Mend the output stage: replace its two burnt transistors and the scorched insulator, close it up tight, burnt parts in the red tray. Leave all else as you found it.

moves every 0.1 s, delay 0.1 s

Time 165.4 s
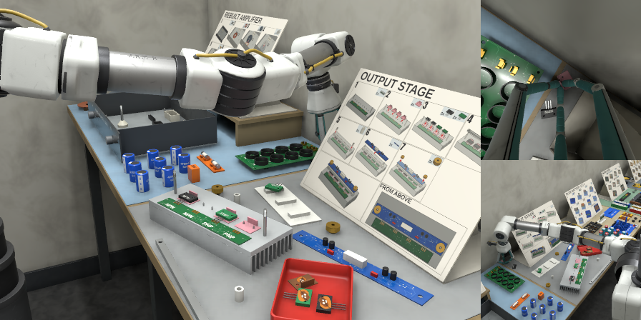C521 R562614535529596500547486413002t500492699i508504700m495502699e495545457

R495487500
R494483500
R494485500
hold
hold
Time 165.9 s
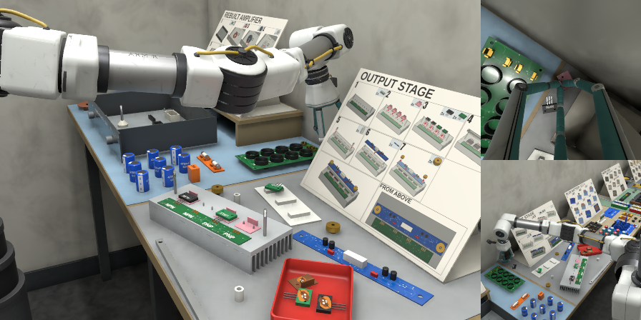C521 R561609535529596500547486413002t500492699i508504700m494502699e496544456

hold
R491496498
R482494496
R473493492
R468492489
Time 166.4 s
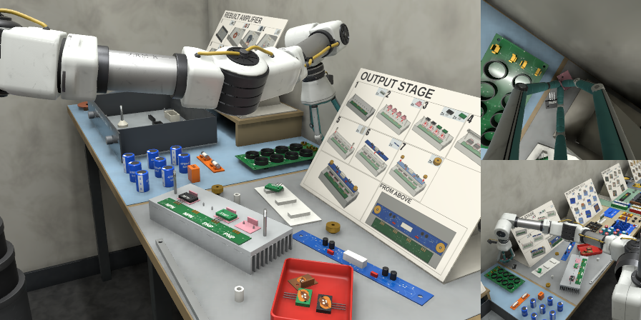C521 R557608534529596500547486413002t500492699i508504700m494502699e497544454

R463492485
R460491481499500501500
R458489477499500502500
R456488473499501503500e503507470
R455487469500506504500
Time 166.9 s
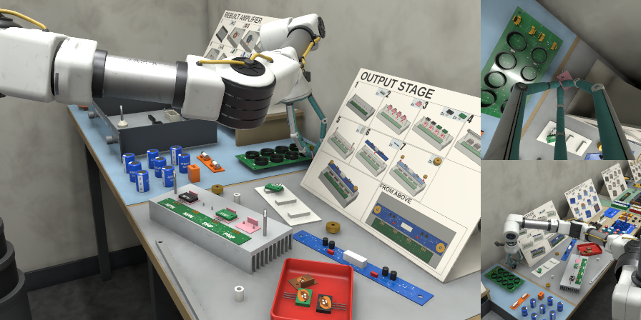C521 R539604525529596500547486413002t500492699i508504700m494502699e499547438

R455488465502512506500
R456486461504524507500e501499465
R457487458506536508500e501491462
R458487455507548509500e501482459
R460488453507556509500e500480456
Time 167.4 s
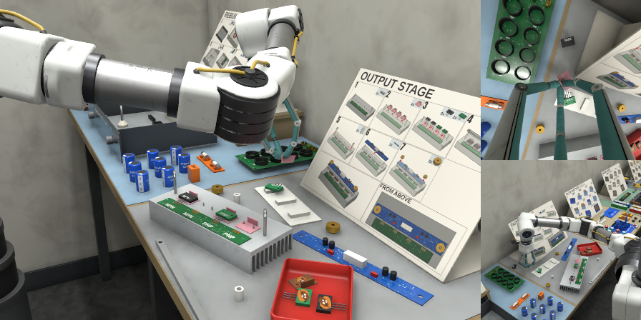C521 R520599507519598498511496401002t500492699i508504700m494502699e500545422

R462488451506562509500e498480454
R463489450505565508500e495487454
R465490449504566507500
R467493449502565506500
R470495451500561505500
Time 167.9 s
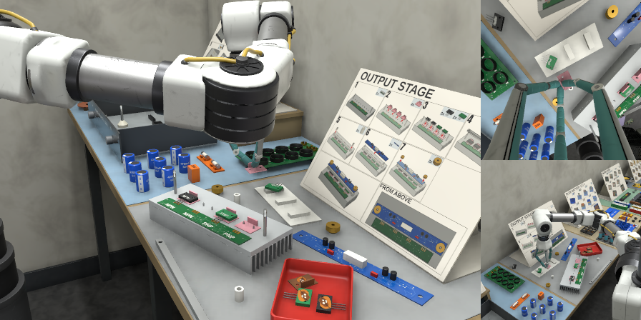C521 R505596487507600495432501427002t500492699i508504700m494502699e499540405

R472497453499556504500
R472499454499551503500
R473502455498545502500
R475505460498537501500
R478508468498529500500
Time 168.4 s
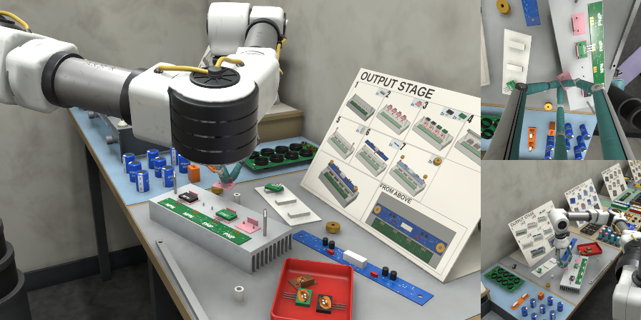C521 R491596464497600493400497503002t500492699i508504700m494502699e490539382

R483508477499520500500
R487508484499513500500
R492505492
hold
R498500500
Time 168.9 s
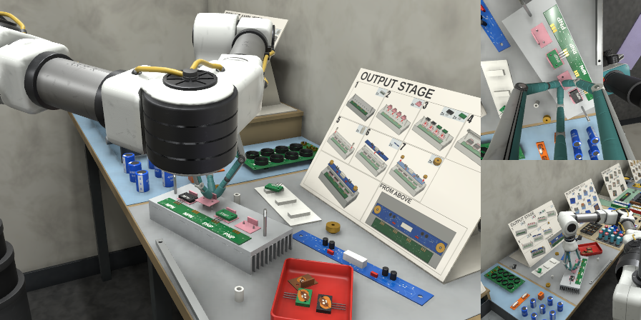C521 R486600457496600493403498523002t500492699i508504700m494502699e486538375

R499499500
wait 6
R498500501499500501500
R498502501
R498504501
R499505501
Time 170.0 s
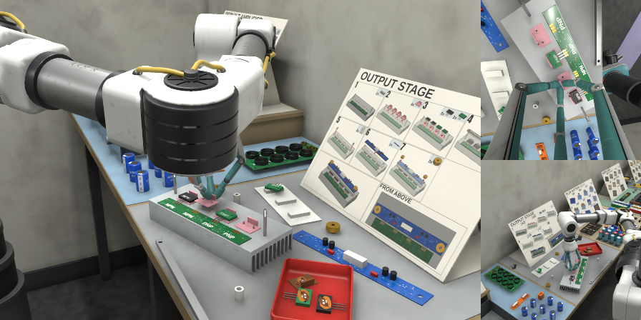C521 R486600457495600492403497522002t500492699i508504700m494502699e486539375

R499504500
R499504500
R498504500
Ri493496497m503499499
R498501501
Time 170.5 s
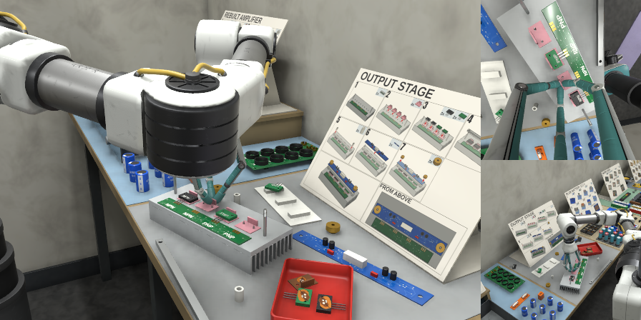C521 R486602457495600492403497522002t500492699i508504700m494502699e486539375

hold
hold
hold
Rt500502500i497498499m502500500
Rt500501500i500500501m500500501
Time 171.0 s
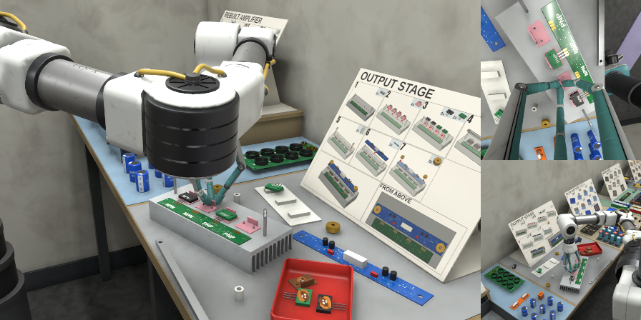C521 R486603457495600492403497522002t500492699i507504700m494502699e486540375

Rt500499500i501501500m499500500
Rt500498499i501501499m498501499
Rt500497499i501501499
Rt500497500i502501500m497502500
Rt500497500i503502500m496503500
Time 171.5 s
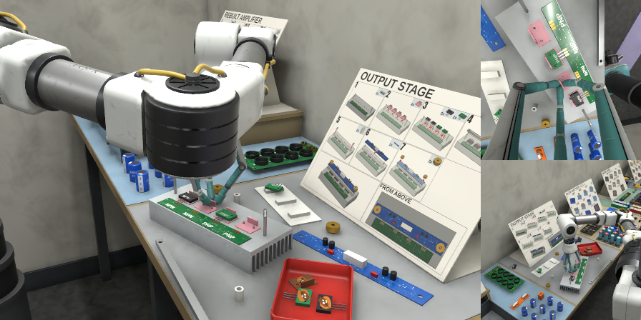C521 R486603458495600492403497522007t500489699i509506699m492503699e486540375

Rt500498501m497503501
R499494500500498500500t500498501
R499485500501495500500m499502500
R500475502502482500500
R502467503504462501500e500489499
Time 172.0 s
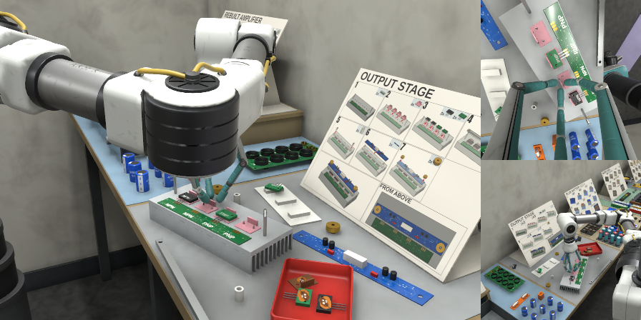C521 R486599458495600493401496515014t500486700i512507699m488507699e486539375

R504465506505445502500e501489500
R508467510505436502500
R512473515505433501500
R516480520505432500500
R518486522505437499500
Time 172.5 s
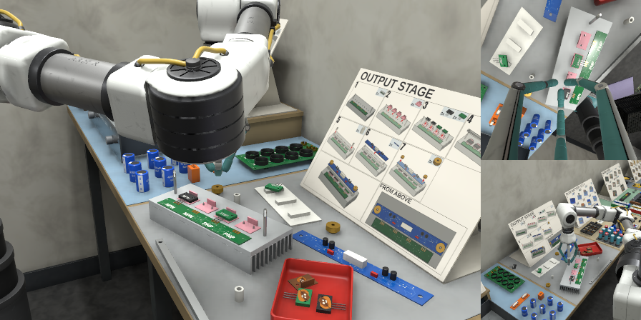C521 R490587462497600497422496438015t500486700i512507699m488507699e488536378

R518491522504447499500
R514495517502462499500
R508498511501479499500
hold
hold
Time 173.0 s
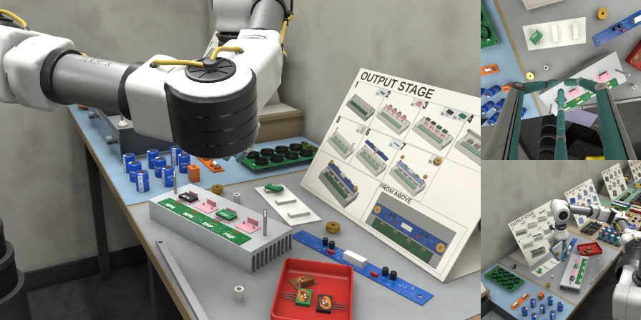C521 R497585469499600500474500403015t500486700i512507699m488507699e492537385

hold
Rt500499500m499500501
Rt500488503i510506503m490506504
Rt500461506i533519507m467519507
Rt500440503i556532503m445532503
Rt500436496i557533496m443533496
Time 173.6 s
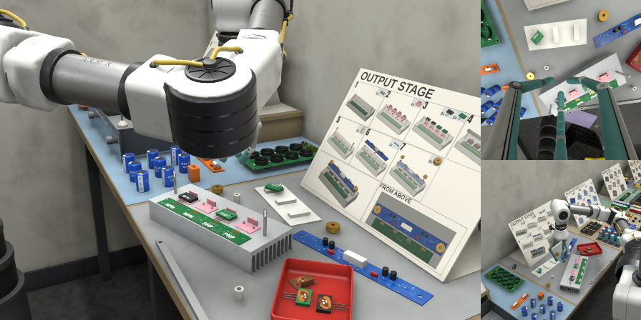C521 R497585470499600500474500403069t500458705i535520706m465520706e491537385

Rt500458494i538521493m462522493
hold
hold
hold
R502498505500493500500t500503500i498499500m502499500
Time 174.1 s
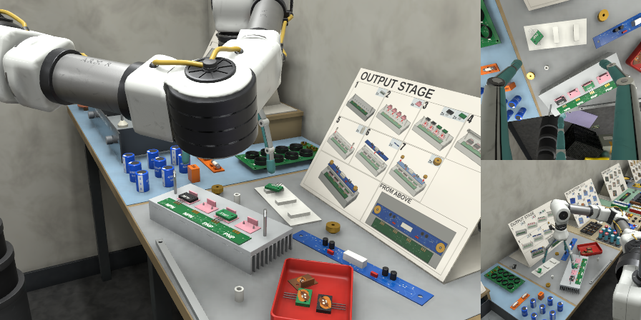C521 R497585470499600500474500403175t500404700i583548700m417548700e491537385

R507499509500484500500t500508500i493496500m507496500
R512500515500472500500t500511500i490495500m510494500
R515502518500464499500t500510500i490495500m509495500e507500515
R515504519500458499500t500510499i491495499m509495499
R515507518500455499500t500510500i491494500m509495500
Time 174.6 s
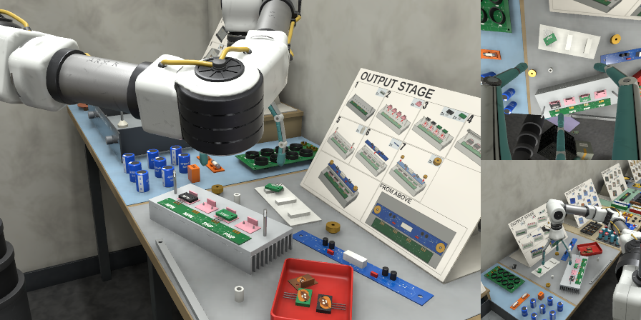C521 R502586475499600500515500401149t500419700i569540700m430540700e494537391

R513510517500453500500t500511500i490494500m510494500
R512511515501453500500t500512500i489494500m510494500
R510512514501453500500t500510500i490494500m510494500
R509513512500453500500t500511500i490494500m510494500
R508515511500453499500t500511500i490494500m510494500
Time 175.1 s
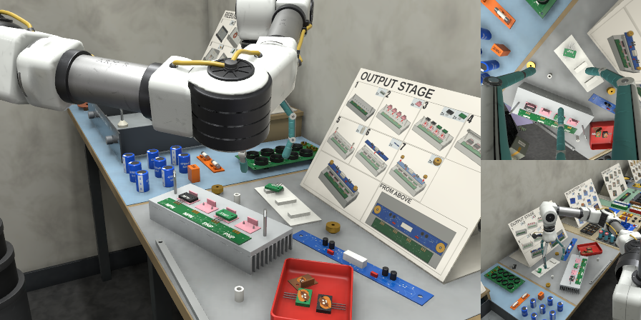C521 R508590482499600500571501430115t500435700i555532700m445532700e496539396

R508516511500453499500t500511500i490494500m510494500
R507516510501453500500t500511500i490494500m510494500
R507516509500453500500t500511500i489494499m510494500
R507517509500453500500t500512494i489494489m510494491
R507518509500453500500t500512483i490494479m511494481
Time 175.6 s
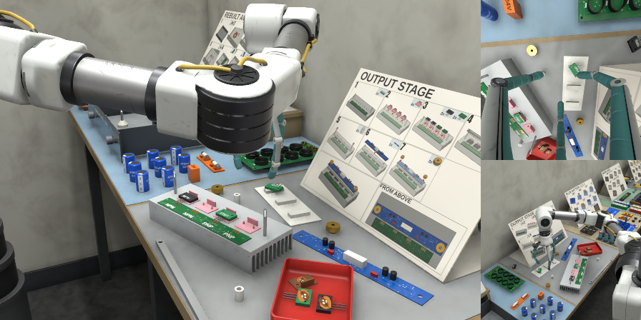C521 R512599486499600499600501501071t500456698i535520696m463521697e497542401

R506519508500453500500t500512472i491495471m510494470
R506520508501453499500t500506491i499500501m502499500
R505522508501453499500t500503499i498499500m502499500
R505522508500455500500t500502491i499499492m502499491e500504504
R505521507500462500500t500502495i496498492m504498492
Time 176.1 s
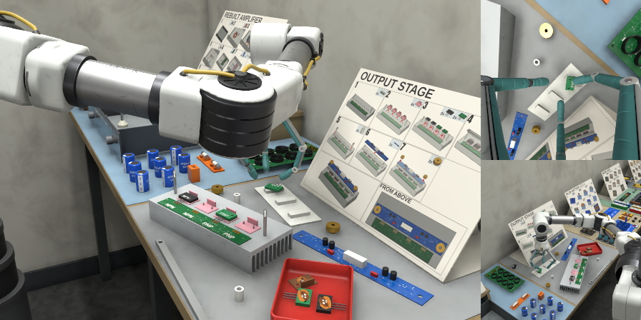C521 R515608490500600499575501566047t500469677i526515677m474515678e497545404

R505518506500470500500
R502512504500481499500t500499500i501501500m498501500
Rt500502496i498499497m502499496
hold
Rt500500495i501500495m499500495
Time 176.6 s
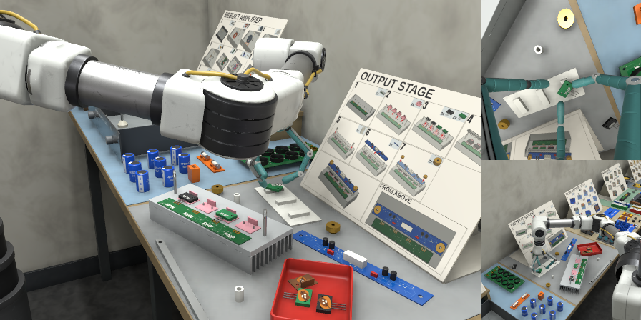C521 R517614492500600499554500584044t500471671i524514671m475514671e498546405

R499499500500500500500t500500499i500500499m500500499
Rt500499498i502501498m498501498
Ri501501499m499501499
hold
hold
R499504500501500500500
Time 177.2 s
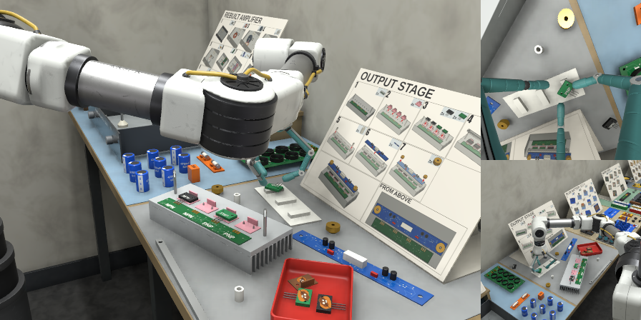C521 R517614492500600499554501584047t500470668i526515668m474515668e498546405

R500509500
R500512499
R500511500
R499508500
R499506500
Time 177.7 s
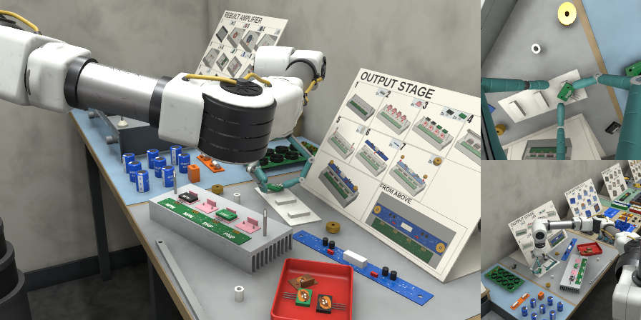C521 R517618492500600500554500584048t500470668i526515668m474515668e497547405

hold
hold
hold
R498499501t500505500i496497500m504498500
hold
Rt500505500i496497500m504498500
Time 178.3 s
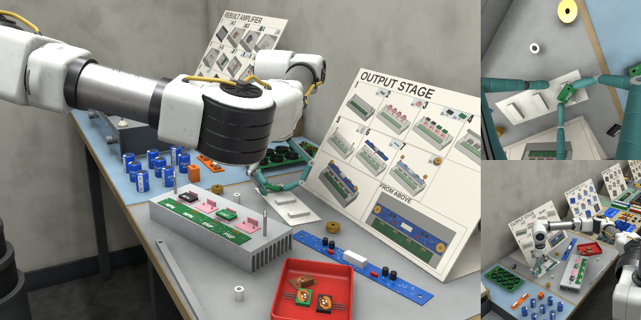C521 R517620492500600500554500584043t500473668i524514668m476514668e497548405

R499499500t500501499i499500499m501499499
Rt500502498i496499498m504498498
Rt500502498i496498498m504498498
Rt500503499i495498498m505498498
hold
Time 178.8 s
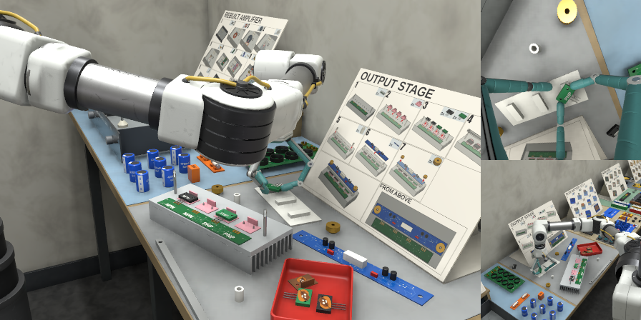C521 R517620492500600500554500584037t500477666i523512667m477512667e497548405

hold
hold
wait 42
R499496500
R499492500
R499487500
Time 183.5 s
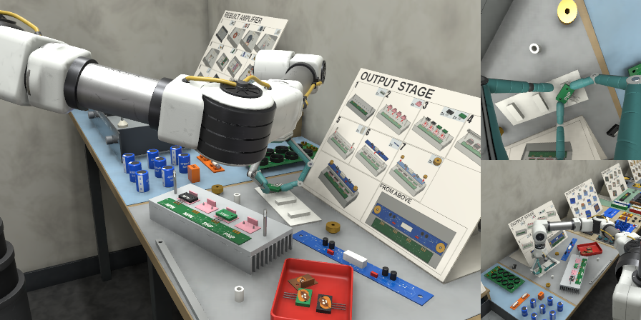C521 R517619492500600500554500584036t500479666i523512667m477512667e497548405

R498483500
R498484500
hold
hold
R499498501
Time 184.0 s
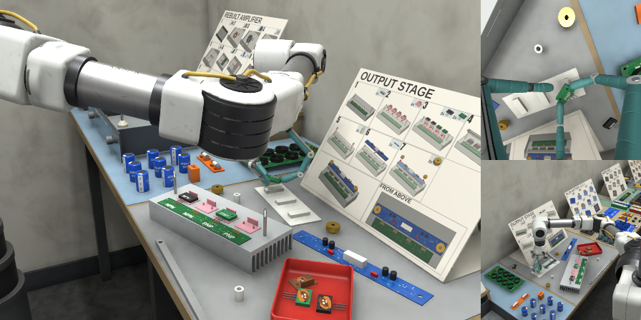C521 R517614491500600500554500584036t500479666i523512667m477512667e497546405

hold
hold
hold
hold
R498485500500508500500
R498470499500518500500
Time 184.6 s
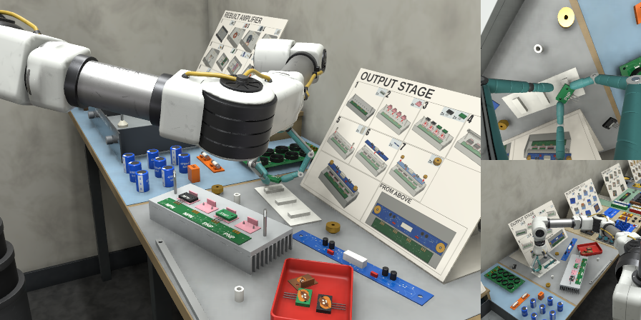C521 R517614492500600500554500584036t500479666i523512667m477512667e497546405

R498452497501531500500
R497444494501541500500
R497439490500549500500
R495438486500555500500
R494441479500559500500e498471484
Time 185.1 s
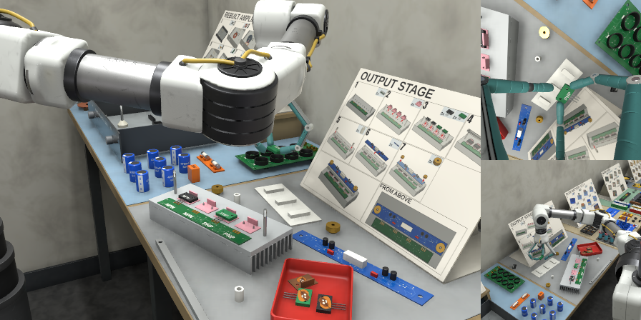C521 R517593489500600501590499544036t500479666i523512667m477512667e498540404

R492445472500562500500e495468476
R490453463500563501500e491468469
R488462457500563501500e487478463
R487474451500564501500e482487456
R486485447500564501500
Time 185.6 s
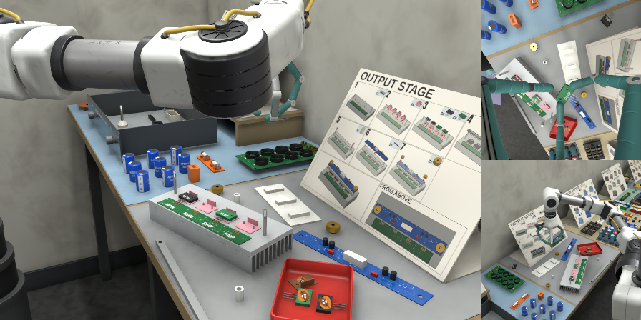C521 R513572475501600501588500453036t500479666i523512667m477512667e496527393

R486495444500564501500
R485505443500563501500
R486516445500563500500
R487526449500562500500
R488538458500559501500
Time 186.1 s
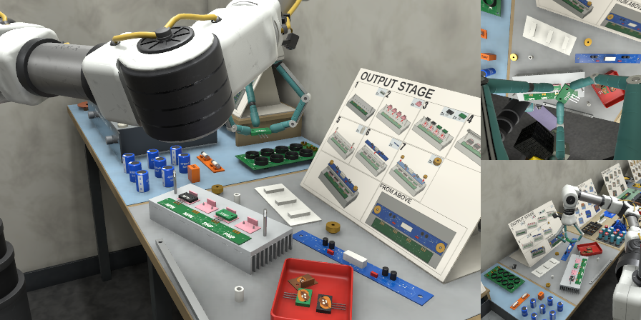C521 R508573450501600501512501401036t500479666i523512667m477512667e484527371

R491547467500556501500
R493554478499551501500
R495556486500544500500
R497547493500530500500
R498534497500517500500
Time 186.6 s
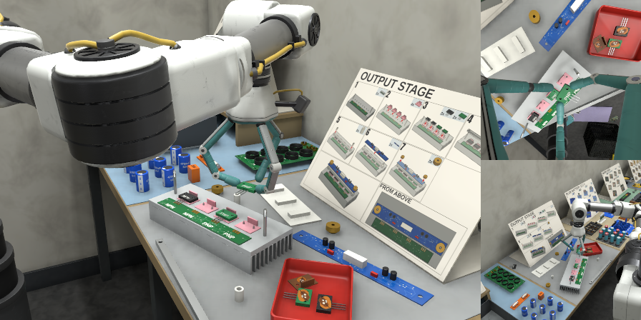C521 R505598438500600500435500424036t500479666i523512667m477512667e470529356

R499523499
R498518500
R498515501
R498511501
R499506501
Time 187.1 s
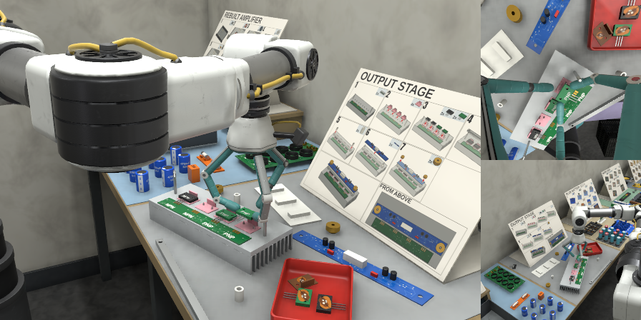C521 R505606437500600500431500428036t500479666i523512667m477512667e470529356

R499502500
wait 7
R499499500
R498500500
R498502500
R498504500
